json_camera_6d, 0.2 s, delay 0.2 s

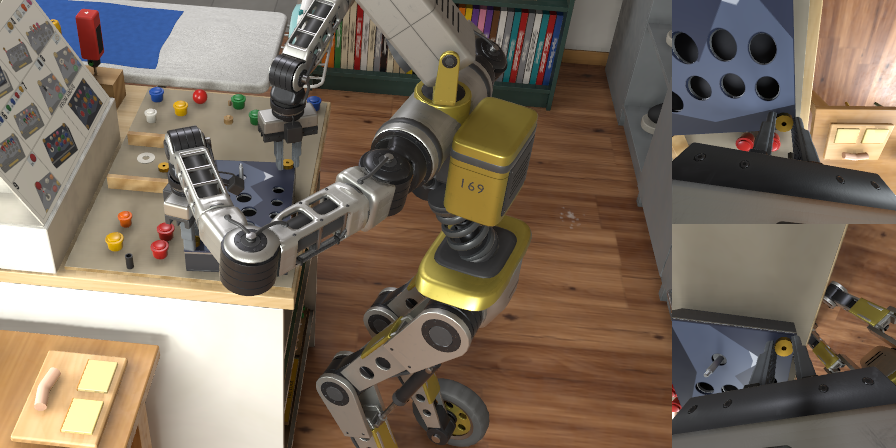R -99 -127 1887, -4 76 65, 94 -19 28, 23. L -262 27 1697, -3 76 65, -31 61 -73, 23. Base. Camera 2071, 4 -76 -65
{"right": {"position": [-0.099, -0.127, 1.887], "rotation": [-0.334, -0.623, 0.707, 0.942, -0.189, 0.278], "gripper": 0.023}, "left": {"position": [-0.262, 0.027, 1.697], "rotation": [0.951, 0.224, -0.213, -0.307, 0.609, -0.731], "gripper": 0.023}, "base": [0.000, 0.000, 0.000]}

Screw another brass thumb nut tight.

{"right": {"position": [-0.099, -0.127, 1.887], "rotation": [0.153, -0.639, 0.754, 0.987, 0.129, -0.091], "gripper": 0.038}, "left": {"position": [-0.262, 0.026, 1.697], "rotation": [0.690, 0.487, -0.535, -0.723, 0.428, -0.543], "gripper": 0.038}, "base": [0.000, 0.000, 0.000]}
